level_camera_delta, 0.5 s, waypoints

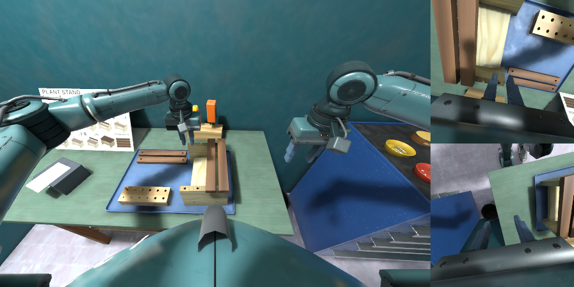R 236 314 257, -1 100 0, -100 -1 1, 50. L -103 379 388, 1 100 1, -100 1 3, 20. Base. Head 0 45. Camera 560, 0 71 71, 100 0 0

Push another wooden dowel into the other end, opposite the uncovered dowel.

R500500500500500500500 L373509397499500501500 B500500500
